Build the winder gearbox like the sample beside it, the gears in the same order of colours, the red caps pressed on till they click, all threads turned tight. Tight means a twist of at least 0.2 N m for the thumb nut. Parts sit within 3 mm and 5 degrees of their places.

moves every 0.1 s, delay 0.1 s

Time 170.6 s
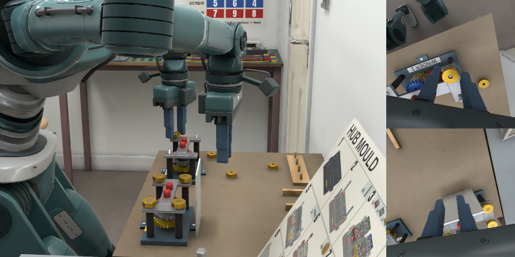C517 R517585493500600500476500403021e486515427 L492601583500600499544501590033e482538657

L500500500500441500500
L500500500500442500500e498507500
L500501500500442500500
L500500500500442500500
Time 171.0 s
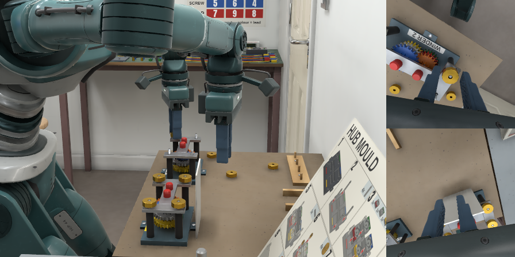C517 R517585493500600500476500403021e486515427 L492601583500600499468500595033e481541657

L499500501500441500500
L499500500500445500467e497507500
L500500500500466500500
hold
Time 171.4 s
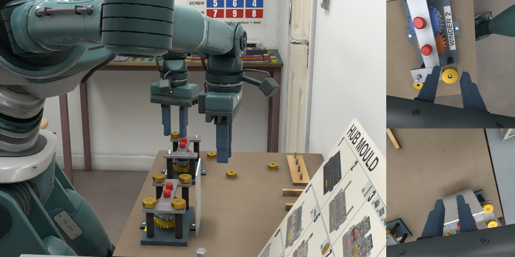C517 R517585493500600500476500403021e486515427 L492601583500600499407500536032e479545657

L500500500500499500500
hold
hold
L500500500500524500500
L500501500500549500500
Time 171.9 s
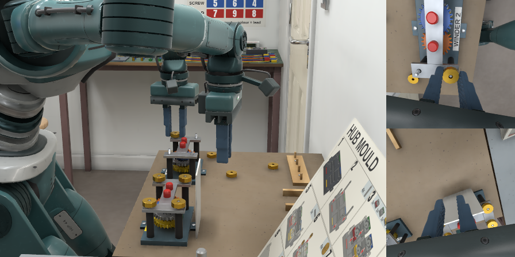C517 R517585493500600500476500403021e486515427 L492601583500600499405500532025e479545657

L500500500500557500500
L500500500500557500500e505488499
L500500500501558500500
L500500500501558500500
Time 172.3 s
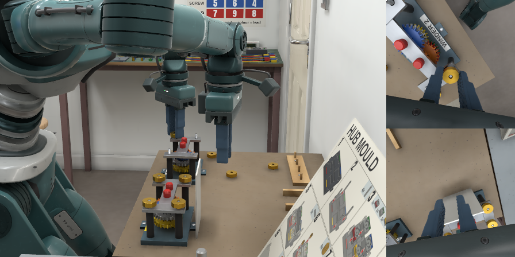C517 R517585493500600500476500403021e486515427 L492601583500600499452501588025e480541657

L500500500500557500500
L500500500500557500500
L500500500500557500500e503489501
L500500500500558500500
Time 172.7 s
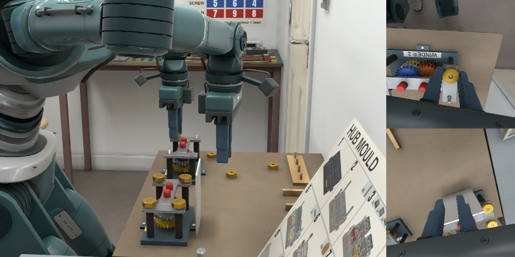C517 R517585493500600500476500403021e486515427 L492601582500600499537501593025e482538657

L500500501500557500500
L500500501500557500500
L500500501501558500500e504490499
L500500501501557499500
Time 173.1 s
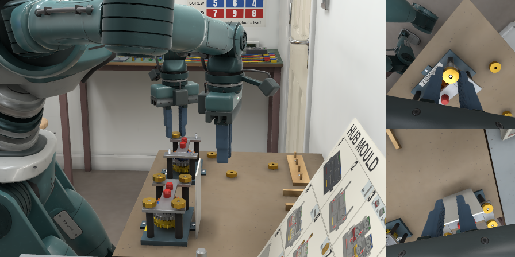C517 R517585493500600500476500403021e486515427 L492601582500600499598501520025e483533657

L500500501501557499500
L500500500500557500500e503491498
L500500499500558500500
L500500499500558500500
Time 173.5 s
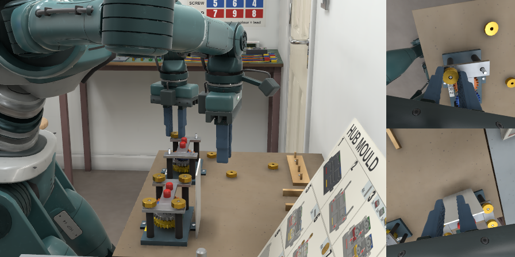C517 R517585493500600500476500403021e486515427 L492601583500600499578500437023e485529656

L500500500501558500500e504490497
L500500500501557500500
L500500500501557500500
L500500500501557500500
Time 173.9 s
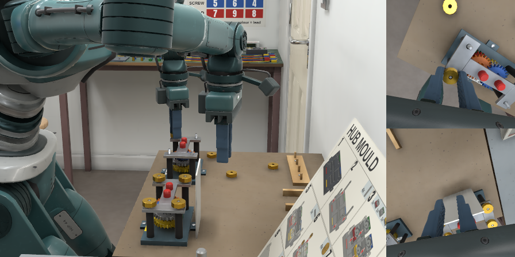C517 R517585493500600500476500403021e486515427 L492601583500600499501499400023e486525655

L500500500501557500500e504490497
L500500500501558500500
L500500500501558499500
L500500500501554499500
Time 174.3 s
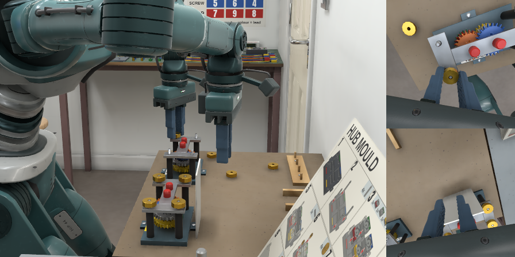C517 R517585493500600500476500403021e486515427 L492601583499600499431499427023e487522655

L500500500501539500500e503492498
L500500500500521500510
L500500500500509500500
hold
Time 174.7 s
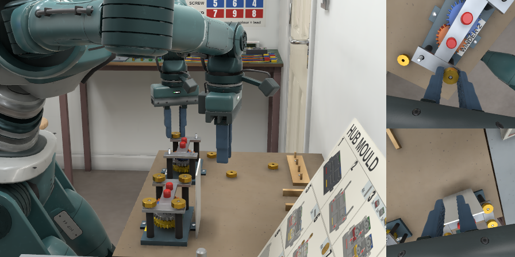C517 R517585493500600500476500403021e486515427 L492601583499600499402499478025e487520654

hold
L500500500500496500500
L500500500500476500500
L500500500500454500500
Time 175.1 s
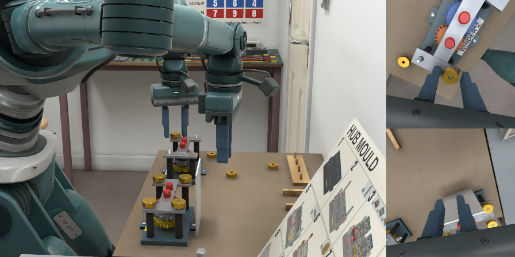C517 R517585493500600500476500403021e486515427 L492601583499600499402499478033e487520654

L500500500500444500500e499506501
L500500501500443500500
L500500500500443500500
L500500500500443500500
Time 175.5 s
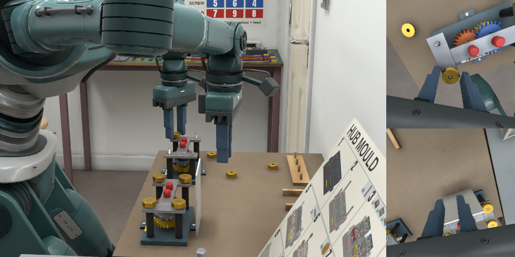C517 R517585493500600500476500403021e486515427 L492601583500600500455500411033e486524655

L500500500499443500500
L500500500499443500500e497507502
L500500500500443500500
L500500500500443500500
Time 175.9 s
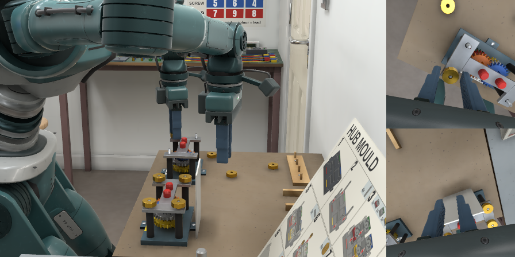C517 R517585493500600500476500403021e486515427 L492601583500600500540500408033e485528656

L500501501499444500500
L500500500499443500500e497506502
L500500500500443500500
L500500500500443500500
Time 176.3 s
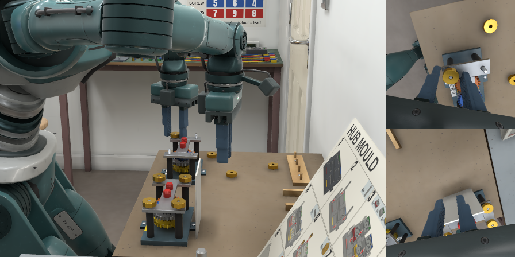C517 R517585493500600500476500403021e486515427 L492601583500600499592500461033e484531657

L500500500500443500500
L500500500500443500500e498507501
L500501500499443500500
L500500500499443500500
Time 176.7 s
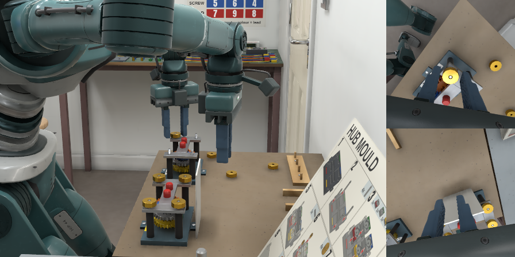C517 R517585493500600500476500403021e486515427 L492601583500600500583500556033e482535657

L500500500500444500500
L500500500500443500500e498507500
L500500500500443500500
L500500500500443500500
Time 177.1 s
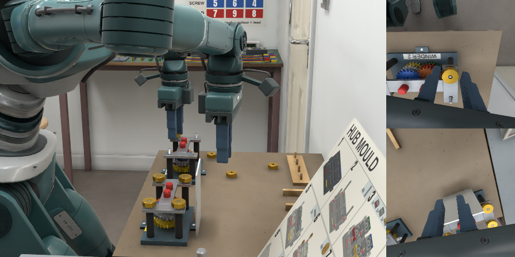C517 R517585493500600500476500403021e486515427 L492601583500600499522501598033e481538657

L500500500500443500500e497509500
L500500500500447500467
L500500500500468500500
L500500500500489500500
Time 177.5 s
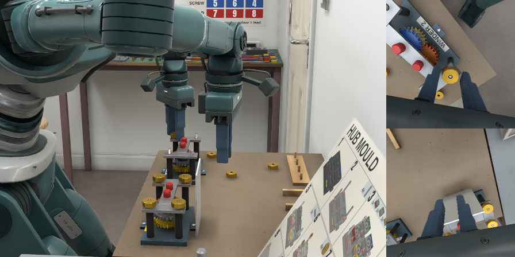C517 R517585493500600500476500403021e486515427 L492601583500600499437500577026e480543657

hold
hold
hold
L500500500500525500500
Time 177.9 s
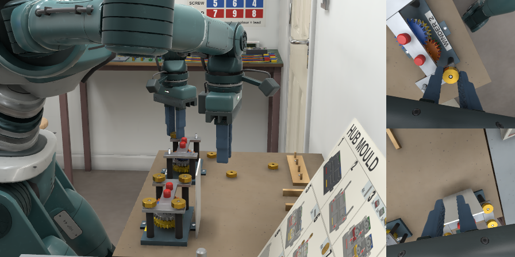C517 R517585493500600500476500403021e486515427 L492601583500600499433500575025e480543657

L500501500500549500500e504490500
L500500500500557500500
L500500500500557500500
L500500500501557500500
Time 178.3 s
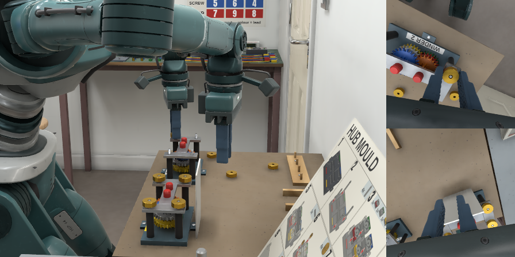C517 R517585493500600500476500403021e486515427 L492601582500600499508501600025e481539657

L500500500501558500500e505489499
L500500500500558500500
L500500501500558500500
L500500501500558500500
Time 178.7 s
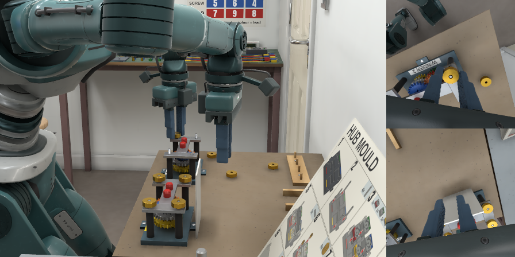C517 R517585493500600500476500403021e486515427 L492601582500600499582501557025e483535657

L500500501500558500500e503490499
L500500501501557499500
L500500501501557499500
L500500501500558500500e503489498
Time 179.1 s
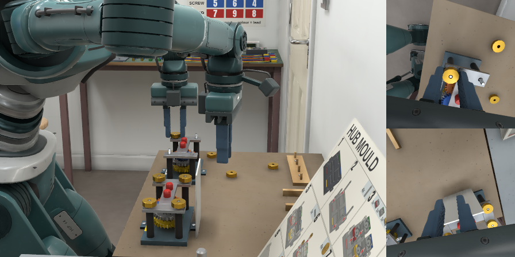C517 R517585493500600500476500403021e486515427 L492601582500600499596500473025e484531657

L500500500500558500500
L501500500501558500500
L501500500501555499500
L501500500500541499500
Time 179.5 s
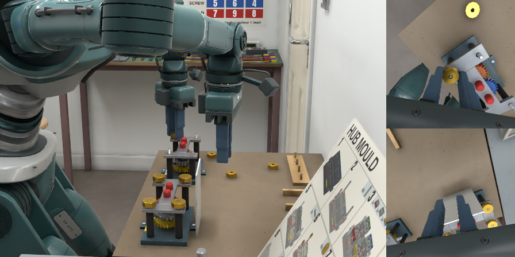C517 R517585493500600500476500403021e486515427 L492601583500600500541500409025e485528656

L501500500500527500500
L501500500500521500500
L501500500500519500500
L501500500500519500500e502494498
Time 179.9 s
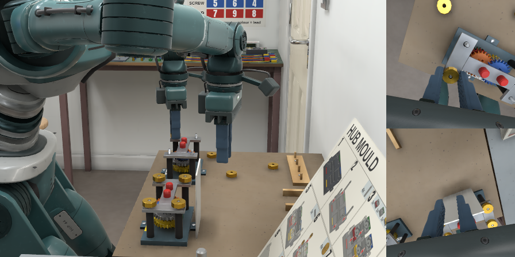C517 R517585493500600500476500403021e486515427 L492601583500600499505499400025e486526656

L501500500500519500500
L501500500500520500500
L501500500500520499500
L501500500500519499500
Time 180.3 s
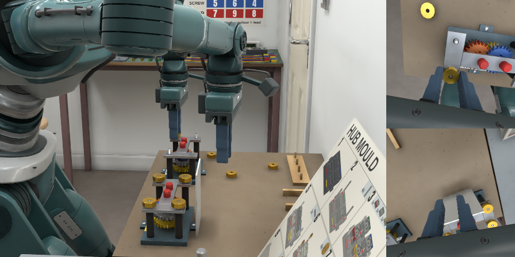C517 R517585493500600500476500403021e486515427 L492601583500600499475499403025e486524655

L501500500500519500500
L501500500500520500500
L501500500500520500500
L500500500500520500500
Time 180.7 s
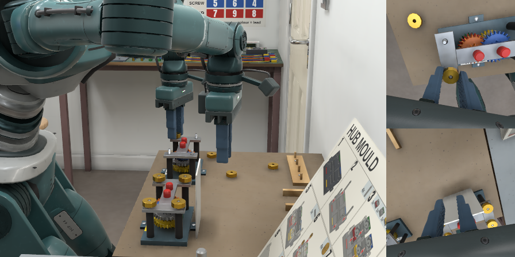C517 R517585493500600500476500403021e486515427 L492601583499600499448499414025e486523655

L500500500500519499500
L500500500500514499500
L500500500501509500500
L500500500501507500500
